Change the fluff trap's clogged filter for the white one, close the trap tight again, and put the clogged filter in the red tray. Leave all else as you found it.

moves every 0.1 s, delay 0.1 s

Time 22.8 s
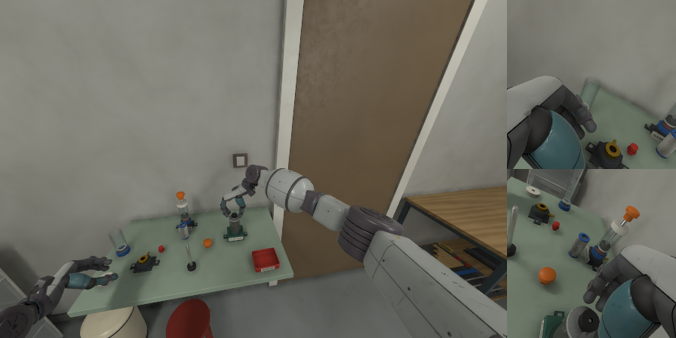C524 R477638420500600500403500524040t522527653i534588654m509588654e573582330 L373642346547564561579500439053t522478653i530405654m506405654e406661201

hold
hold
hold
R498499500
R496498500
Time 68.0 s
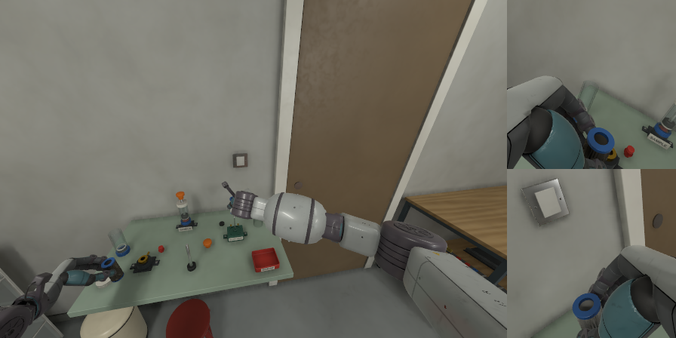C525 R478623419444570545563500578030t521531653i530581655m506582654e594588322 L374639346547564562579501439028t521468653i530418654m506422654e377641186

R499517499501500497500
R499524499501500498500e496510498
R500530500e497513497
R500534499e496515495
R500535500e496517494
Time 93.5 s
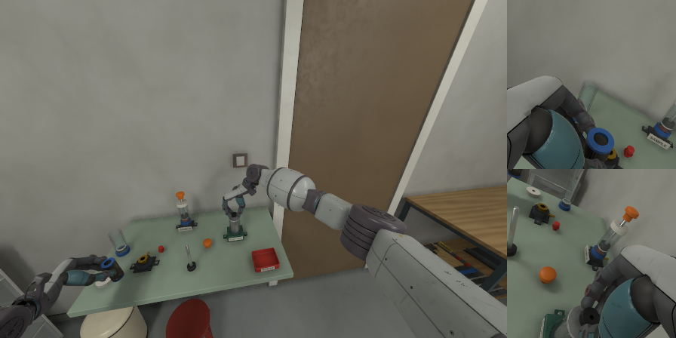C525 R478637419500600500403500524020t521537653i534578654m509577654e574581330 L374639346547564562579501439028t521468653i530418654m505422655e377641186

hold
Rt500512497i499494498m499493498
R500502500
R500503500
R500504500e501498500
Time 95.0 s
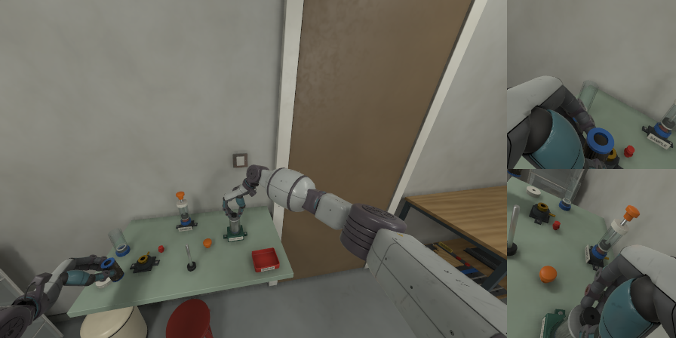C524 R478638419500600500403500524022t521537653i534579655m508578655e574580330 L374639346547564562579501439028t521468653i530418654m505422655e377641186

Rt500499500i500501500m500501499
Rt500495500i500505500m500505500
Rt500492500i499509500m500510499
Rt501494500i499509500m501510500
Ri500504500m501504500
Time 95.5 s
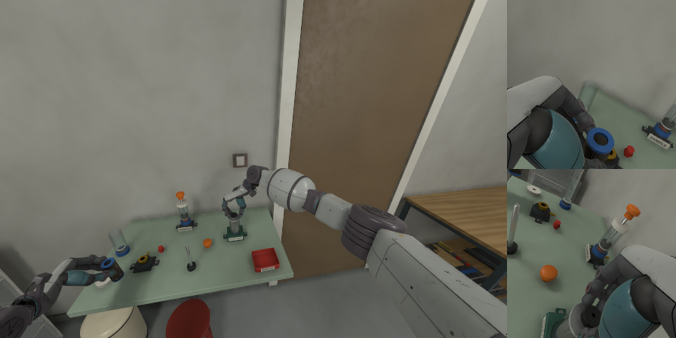C525 R478639419500600500403500524032t521532653i534584654m508584654e574581330 L374638346547564562579501439028t521468653i530418654m505422655e377641186

hold
Ri500499500
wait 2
R492501502
R484501502
R480501496
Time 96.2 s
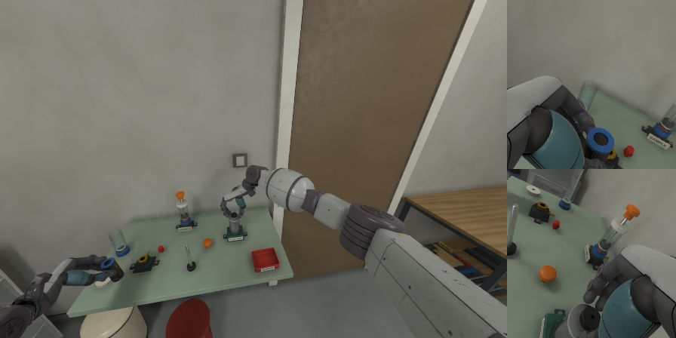C524 R476639420500600500403500524039t522529653i534588654m509588654e573581330 L374638346547564562579501439028t521468653i530418654m505422655e377641186

R482500490
R479501492
R476501500t501510499
R477501512t499513499
R484501522t496514499
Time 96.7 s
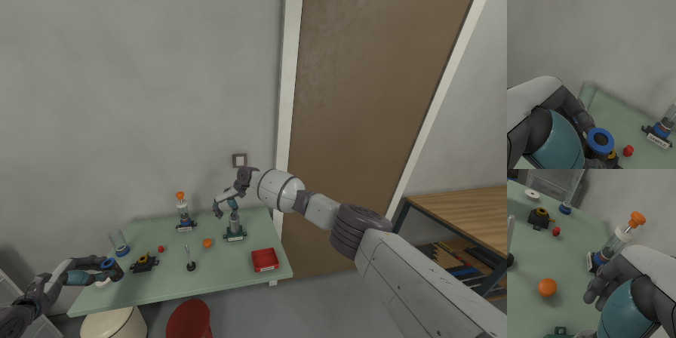C524 R466639418500600500403500524045t525523653i534588654m509588654e567581331 L374638346547564562579501439028t521468653i530418654m505422655e377641187

R500501525t494509499 Lt500485496m501504498
R514501520t496502500
R524500509t499496500e510497500
R524499498e525499499
R519499487t501492501e533503496
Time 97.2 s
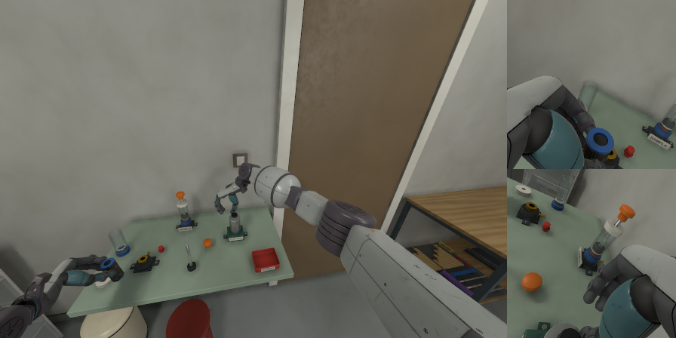C525 R470639426500600500403500524032t519535652i534588654m509588654e558579332 L374639346547564562579501439028t520468653i530418654m506422654e377641186

R510501478t503491501e533506495
R498499475t507492502
R487500477t509497501
R478500488t508502501
R474501500t506506500
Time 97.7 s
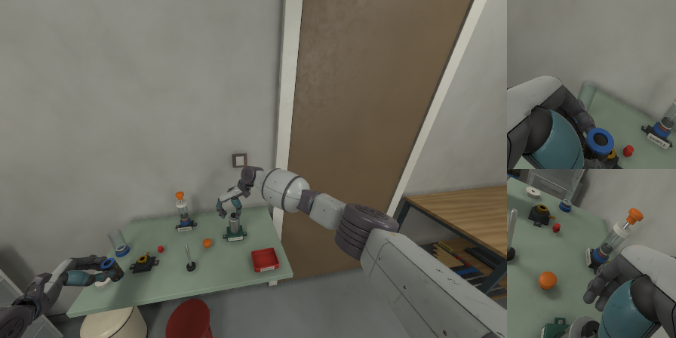C524 R471639418500600500403500524048t521520654i534588654m509588654e570581331 L374638346547564562579501439028t520468653i530418654m506422654e377641186

R477501512t502509499
R485501520t498511499
R500500523t494509499
R514501520t492505499
R524501510t493501499
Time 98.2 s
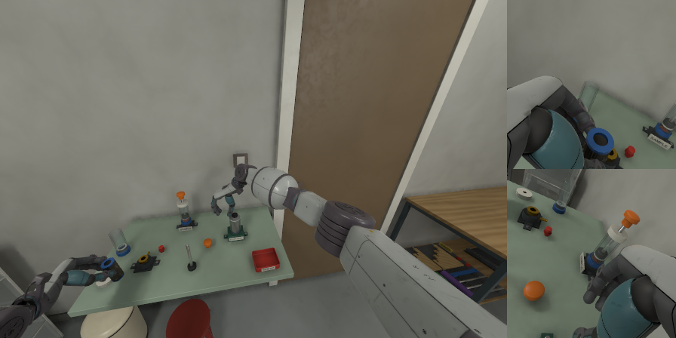C525 R466639425500600500403500524035t526532653i534588654m509588654e558580332 L374639346547563562579501439028t520468653i530418654m506422654e378641186

R525500498t495497500e525500498
R520500487t497493501
R511500479t501490502
R498501475t504490502 Lt502485497i500509498
R487500477t509494502
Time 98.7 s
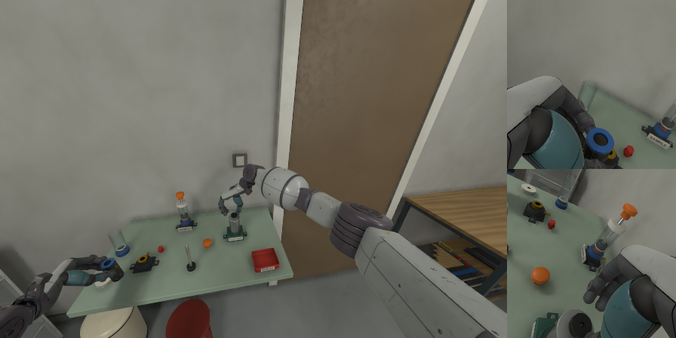C525 R474639422501600500403500524040t513528652i534588654m509588654e567580331 L374639346547564561579501439028t520468653i530418654m506422654e377641186

R477500487t510500501
R473500499t509506500
R476500511t504511499
R484500520t499513499
R500500523t495510499
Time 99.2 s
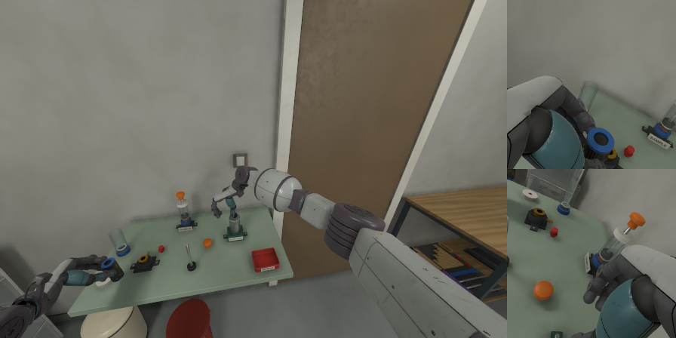C524 R465639420500600500403500524043t530525654i534588654m509588654e564581332 L374639346547563562579501439028t521468653i530418654m506422654e378641186

R514501520t493505499
R523501509t495501500e510497500
R524500498t495496500
R520500487t497492501
R511501479t501489502
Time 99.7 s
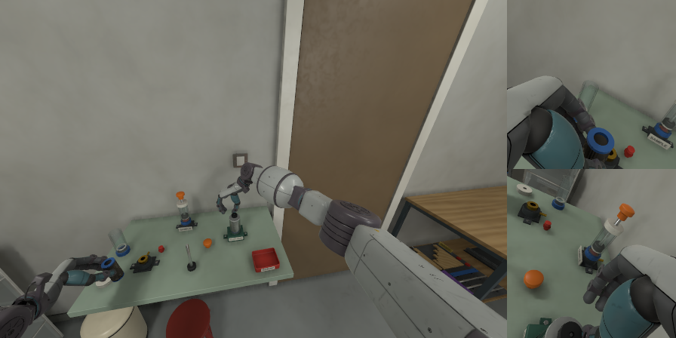C525 R472639426500600500403500524031t518537651i534588654m509588654e561579332 L374639346547564562579501439028t521468653i530418654m506422654e378641186

R498501475t505489502
R486500477t508494501
R477499487t509500501
R473499499t508505500
R476500511t504510500
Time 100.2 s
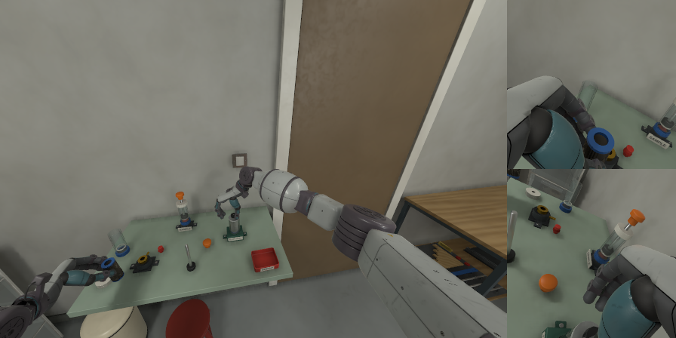C524 R469639418501600500403501524051t524516654i534588654m509588654e569581331 L374638346547564562579501439028t521468653i530418654m506422654e377641186

R484500520t499514499
R500500523t494511499e477492504
R514500520t491507499e491493502
R523501509t493502499e510498500 Lt503485497
R524500498
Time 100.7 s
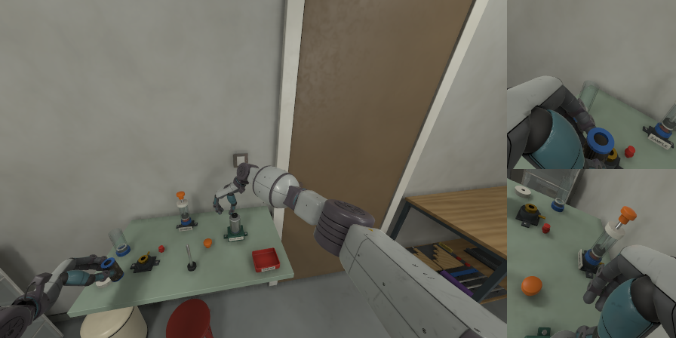C525 R468639426500600499403500524032t523535652i534588654m509588654e558579332 L374639346547564562579501439028t521468653i530418654m506422654e378641186

R519500487t497494501
R510500479t500491501
R498500475t504491502
R488500477t509494501
R479500485t511499501
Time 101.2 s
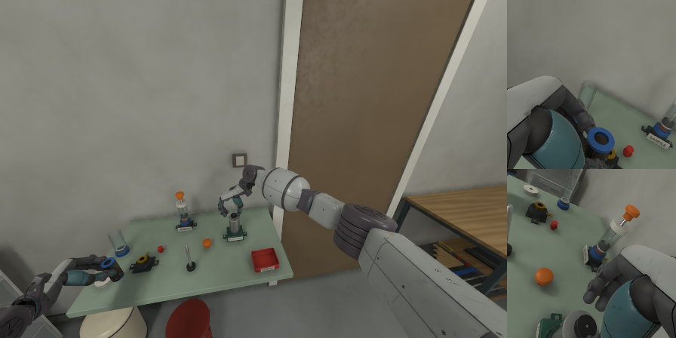C525 R473639419501600500403500524045t513523653i534588654m509588654e569581330 L374638345547564561579501439028t522468653i530418655m506422654e377641186

R474500494t510506500
R473500506t506510500
R476500516t501513499
R488500522t498511499
R500500523t496505499e473491503
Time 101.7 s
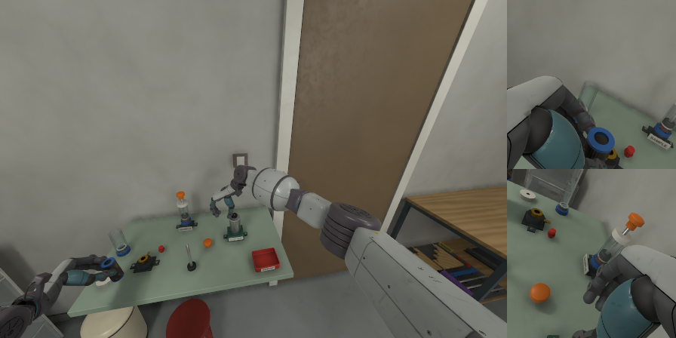C524 R463639421500600500403500524039t526528653i534588654m509588654e561581332 L374638346547564562579501439028t522468653i530418655m506422654e378641186

R514500519t496499500e489493502
R522499512e504496501
R524500500t498497500
R520500490
R514500482 Lt501485496i499510497
